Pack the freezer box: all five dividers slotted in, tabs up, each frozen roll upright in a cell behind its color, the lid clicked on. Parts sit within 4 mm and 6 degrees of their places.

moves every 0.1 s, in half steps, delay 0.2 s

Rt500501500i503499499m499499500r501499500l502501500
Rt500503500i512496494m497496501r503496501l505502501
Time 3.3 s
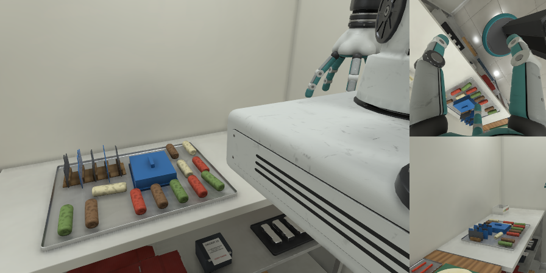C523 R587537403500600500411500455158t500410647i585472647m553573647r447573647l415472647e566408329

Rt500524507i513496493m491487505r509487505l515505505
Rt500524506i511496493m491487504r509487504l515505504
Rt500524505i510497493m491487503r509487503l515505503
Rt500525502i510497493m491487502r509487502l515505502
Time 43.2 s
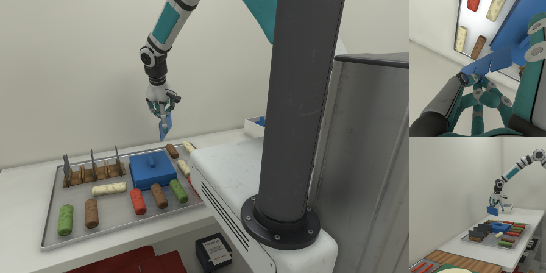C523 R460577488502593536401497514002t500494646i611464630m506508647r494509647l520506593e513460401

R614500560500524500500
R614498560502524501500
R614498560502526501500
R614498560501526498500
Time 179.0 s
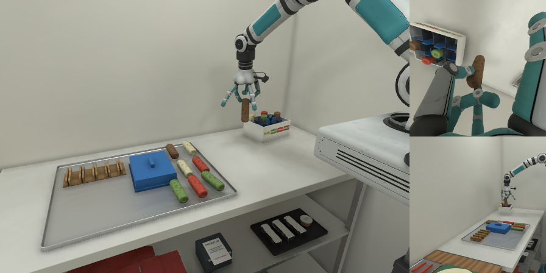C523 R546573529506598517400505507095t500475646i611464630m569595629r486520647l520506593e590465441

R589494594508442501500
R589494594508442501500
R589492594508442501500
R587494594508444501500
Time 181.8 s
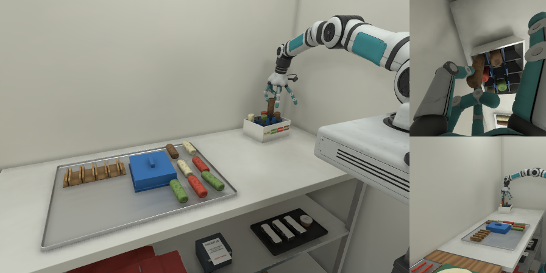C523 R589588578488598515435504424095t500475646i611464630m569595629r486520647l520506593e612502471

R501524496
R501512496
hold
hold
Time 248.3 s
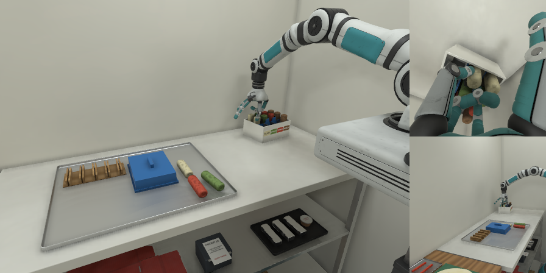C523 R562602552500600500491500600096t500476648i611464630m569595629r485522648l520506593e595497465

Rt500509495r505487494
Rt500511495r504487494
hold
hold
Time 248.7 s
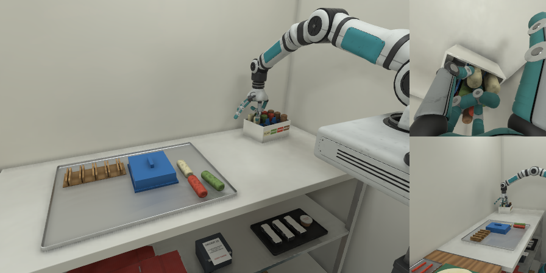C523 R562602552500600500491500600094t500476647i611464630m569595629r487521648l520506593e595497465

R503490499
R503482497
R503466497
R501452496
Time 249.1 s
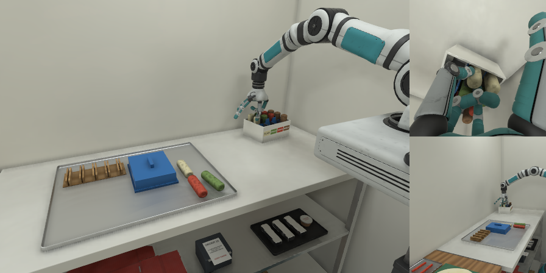C523 R562601552500600500491500600094t500477646i611464630m569595629r486521648l520506593e595497465

R501434496
R503420497
R503412497
R503416497
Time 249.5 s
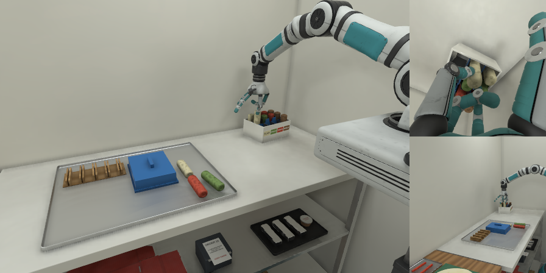C523 R562593552500600500491500600094t500477646i611464630m569595629r486521648l520506593e596491463

R501434498
R501456498
R503478499
hold
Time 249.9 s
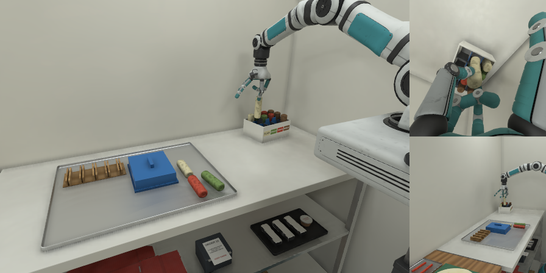C523 R563574552500600500491500600094t500477646i611464630m569595629r486521648l520506593e597484459

hold
hold
R503498499503508499500
R503502499504518500500
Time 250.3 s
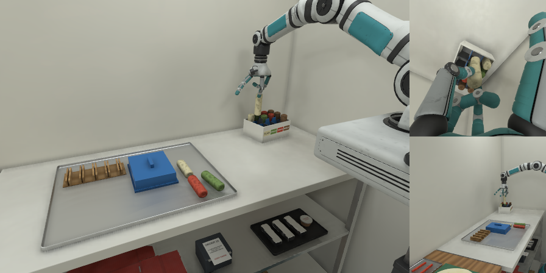C523 R563572552500600500491500600094t500477646i611464630m569595629r486521648l520506593e597483459

R503508499504524500500
R504518500505528498500
R504530500505524498500
R503542499503514499500
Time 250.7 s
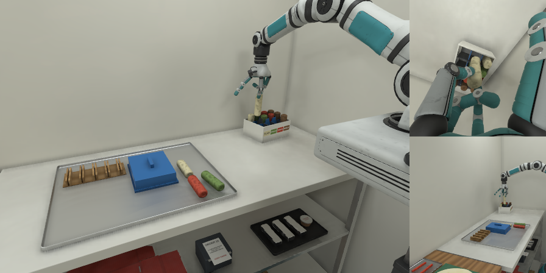C523 R563573552501600502503498600094t500477646i611464630m569595629r486521648l520506593e597482458

R503552499502506501500
R503556499
R503556499
R503558499
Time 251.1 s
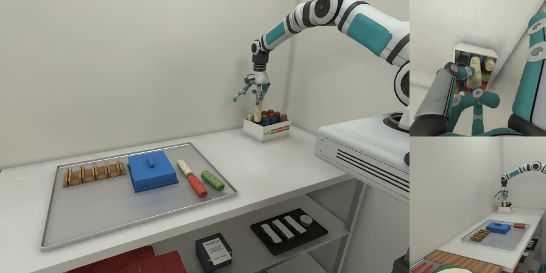C523 R563581552502600504515496599094t500477646i611464630m569595629r486521648l520506593e596485460

R503548499
R503536499
R503522499
R503510499
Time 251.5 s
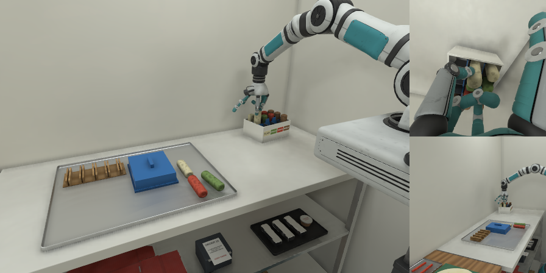C523 R563595552502600504515496599094t500477646i611464630m569595629r486521648l520506593e595491462

R503502499
hold
hold
hold
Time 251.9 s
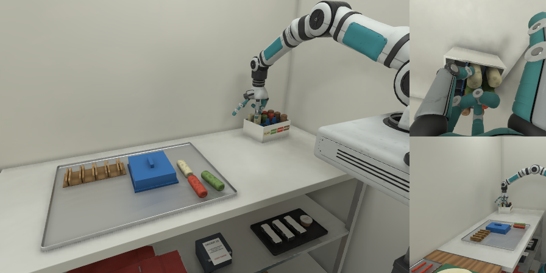C523 R563599552502600504515495599094t500477646i611464630m569595629r486521648l520506593e595493463

Rt500490500r498503500
Rt500490498r497505500
Rt500491498r496506501
Rt500496500r498503500
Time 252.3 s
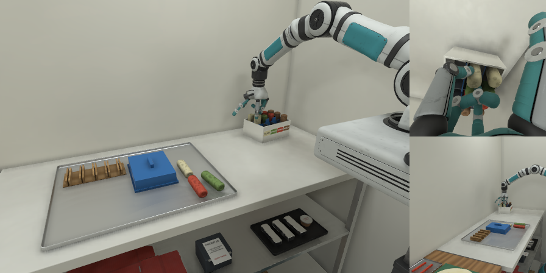C523 R563599552502600504515495599098t500473646i611464630m569595629r485522648l520506593e595493463

Rt500500502r499500499
Rt500502502
Rt500503501
hold
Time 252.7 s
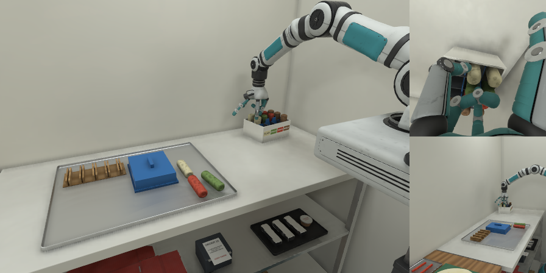C523 R563599552502600504515495599104t500467646i611464630m569595629r483525648l520506593e595493463

hold
hold
hold
hold
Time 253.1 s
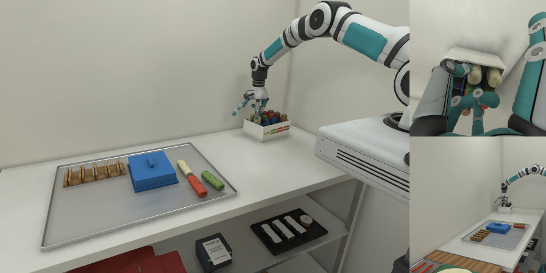C523 R563599552502600504515495599103t500470647i611464630m569595629r482525647l520506593e595493463

Rr500500499
hold
hold
hold
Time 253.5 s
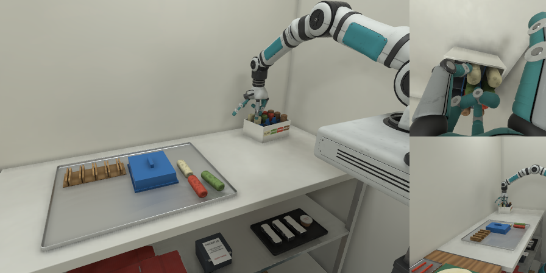C523 R563599552502600504515495599102t500470646i611464630m569595629r483524647l520506593e595493463

hold
hold
hold
hold
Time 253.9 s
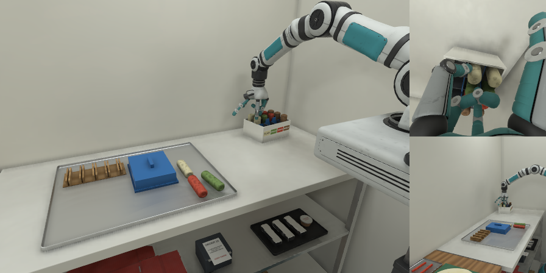C523 R563599552502600504515495599102t500470647i611464630m569595629r483525646l520506593e595493463

R501488498
R501480496
R498470489500502500500
R490466475500504500500
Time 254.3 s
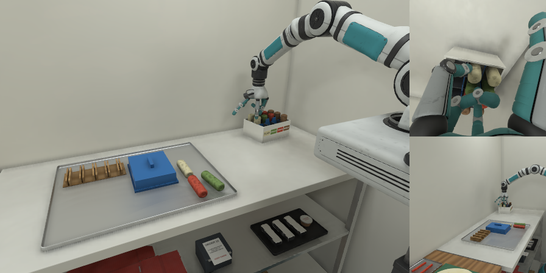C523 R563598552502600504515495599102t500470647i611464630m569595629r483525646l520506593e595492463

R475474446499508502500
R461486420500512504500
R451496401500516504500
R444502390500518504500
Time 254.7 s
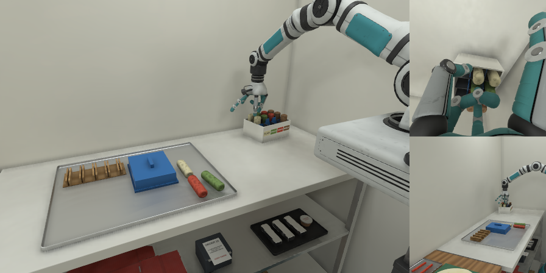C523 R559592544501600504520495598102t500470646i611464630m569595629r483525646l520506593e594485459

R442506385500518504500
R444506386502518505500
R444506386502518505500
R444506386500518504500
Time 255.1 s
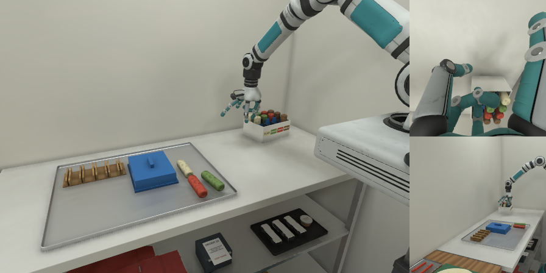C523 R546593520499600506533495594102t500470646i611464630m569595629r483525646l520506593e590471447

R444506386500518504500
R444506386500518504500
R444506386500516504500
R446506386502516505500
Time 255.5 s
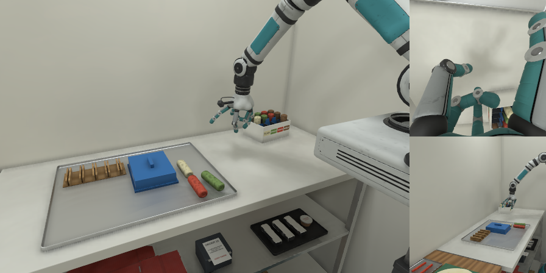C523 R532595495497600508546494588102t500470646i611464630m569595629r483525646l520506593e584463434

R444506386502518505500
R443506388502518505500
R444506386502518505500
R444506386502518505500
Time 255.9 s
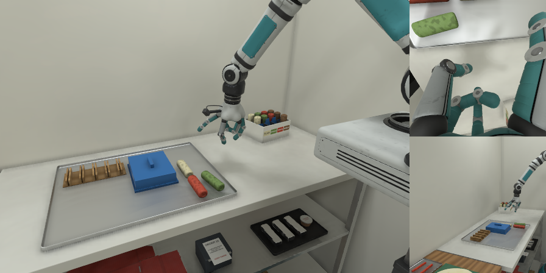C523 R519597469495599511558494581102t500470646i611464630m569595629r483525646l520506593e578459422

R444506386502518505500
R445510388500518504500
R452520399500516504500
R459532415501512503500
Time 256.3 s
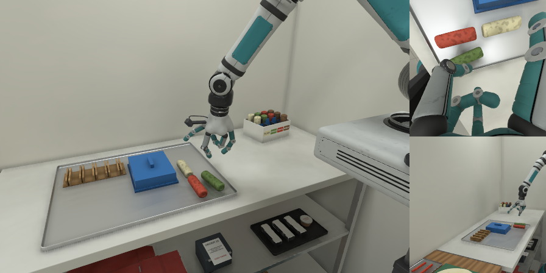C523 R506599444494599515569494573102t500470646i611464630m569595629r483525646l520506593e572459410

R470546436
R480554454499502502500
R489546472
R493530485
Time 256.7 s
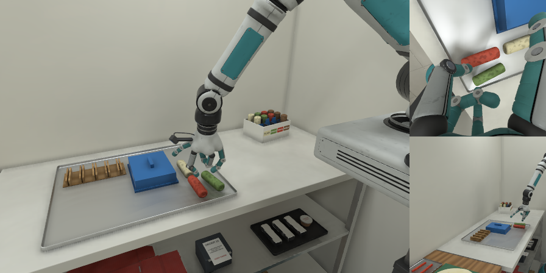C523 R497607427494598516574494567102t500470646i611464630m569595629r483525646l520506593e563464402

R498514493
hold
R503498499
hold
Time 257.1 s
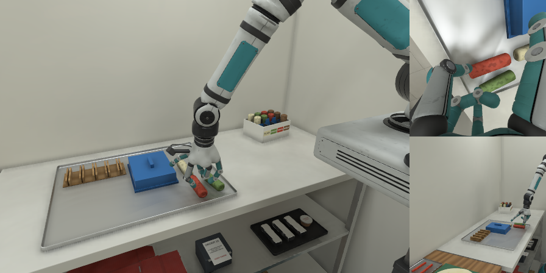C523 R495613424493598516574494567102t500470647i611464630m569595629r483525646l520506593e558469401

hold
R503502499
R504510500
R504520501
R504528501500502500500
R502530501
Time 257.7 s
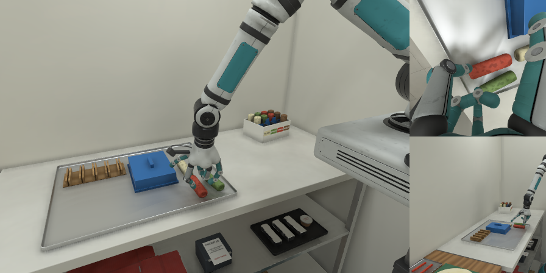C523 R495615424493598516574494567102t500470646i611464630m569595629r483525646l520506593e557470401

R502528501
R504522501
R504514500
R503504499
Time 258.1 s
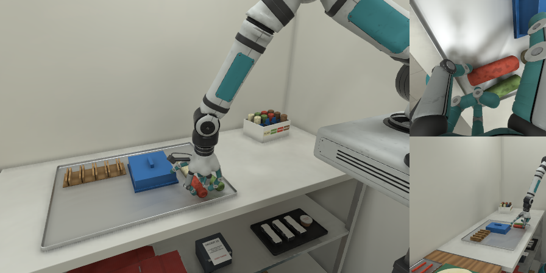C523 R495621425493599516574494566102t500470646i611464630m569595629r483525646l520506593e554474402

hold
hold
Rt500506500r503495500
R503498499
hold
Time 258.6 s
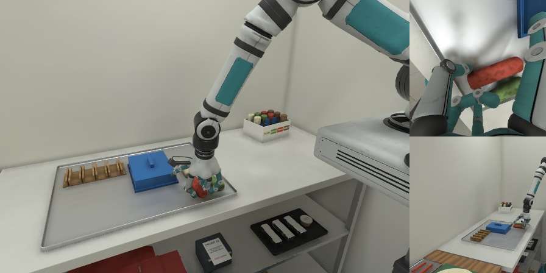C523 R495624425493599516574494567102t500470646i611464630m569595629r483525646l520506593e553476403

hold
Rt500502500r502497500
Rt500503500r503496500
Rt500504499r503495499
Rr503494498
Rt500504497r503494497
Rr503493496
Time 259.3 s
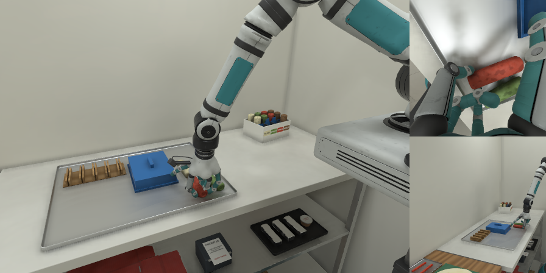C523 R495624425493599516574494567095t500475647i611464630m569595629r486520648l520506593e553476402

hold
hold
R501486503
R500472506
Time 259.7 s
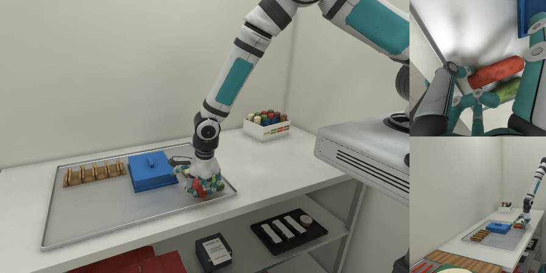C523 R495624425493599516574494567095t500475646i611464630m569595629r486520647l520506593e553476403

R498454512
R494440517
R491434524
R488434534
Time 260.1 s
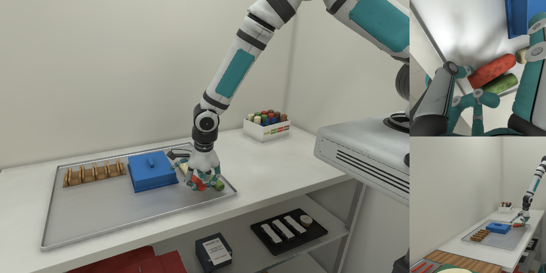C523 R495617427493599516574495567095t500475646i611464630m569595629r486520647l520506593e556472403

R482438542
R481440546500498500500
R491434548500492500500
R500422547498484499500
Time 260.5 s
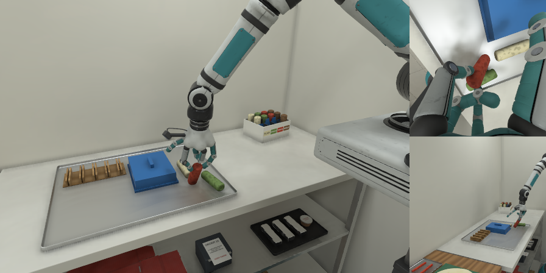C523 R491603435493599516574495567095t500475646i611464630m569595629r486520647l520506593e561466405

R516410544498472499500
R530408545497460497500
R543426550495452496500
R550452557496446494500
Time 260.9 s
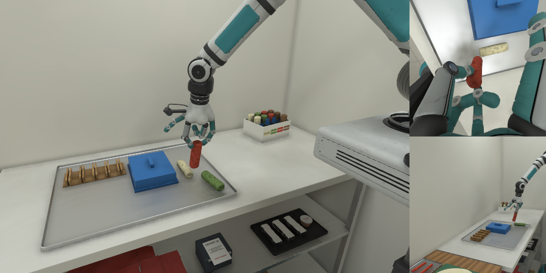C523 R492585445491599513562495578095t500475646i611464630m569595629r486520647l520506593e569460408

R556474561496444494500
R559488564496442494500
R561494567498440493500
R561494565498440493500
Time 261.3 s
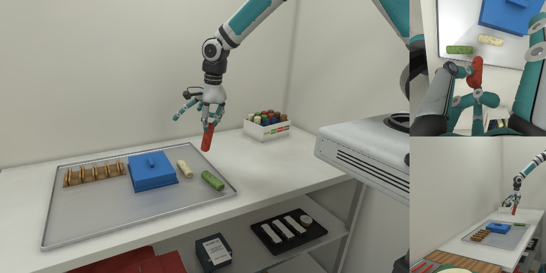C523 R503576458491599505525497597095t500475646i611464630m569595629r486520647l520506593e579454412

R561494565498442493500
R563494566498442493500
R564494564501440492500
R564494564503440492500
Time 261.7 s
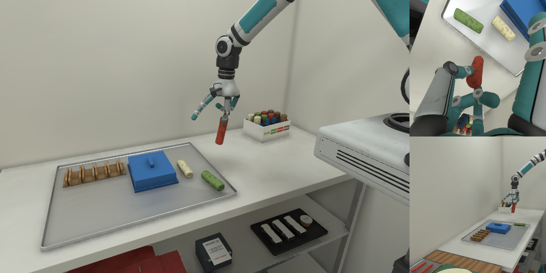C523 R516576473495600500480499598095t500475646i611464630m569595629r486520647l520506593e584454419

R564492564503442492500
R564492564503442492500
R564494564503442492500
R564494564505442493500
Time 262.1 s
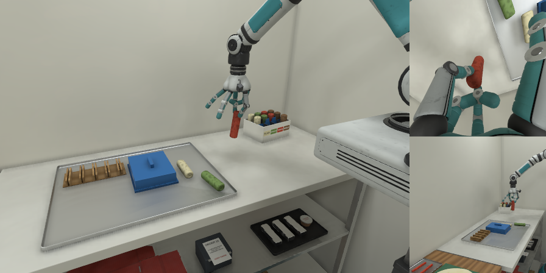C523 R528575486500600500444500583095t500475646i611464630m569595629r486520647l520506593e587455425

R566494563507442494500
R568494563507442494500
R568492565506442496500
R568494565506440496500
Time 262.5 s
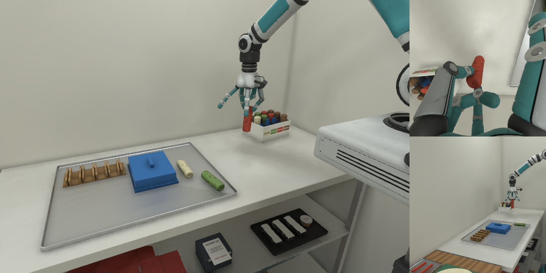C523 R544574502504600504411502545095t500475646i611464630m569595629r486520647l520506593e592456429

R568494565508440496500
R568494565508442496500
R568492565508442496500
R569494566507442498500
